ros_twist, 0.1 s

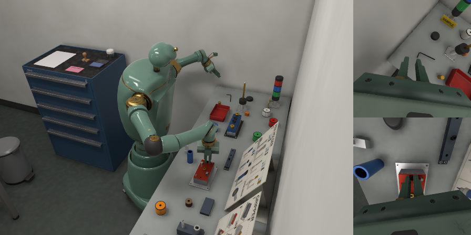R 496 -255 64, -1 0 -100, 97 23 0, 9. L 341 528 150, 59 27 -76, 42 -91 1, 19. Base. Camera 789 -1327 1157, -32 74 -59, 93 37 -4

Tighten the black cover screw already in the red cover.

right_twist: {linear: {x: 0.000, y: 0.000, z: 0.000}, angular: {x: 0.00, y: 0.00, z: 0.00}}
right_gripper: {position: 0.000}
left_twist: {linear: {x: 0.000, y: 0.000, z: 0.000}, angular: {x: 0.00, y: 0.00, z: 0.00}}
left_gripper: {position: 0.019}
cmd_vel: {linear: {x: 0.000, y: 0.000}, angular: {z: 0.00}}
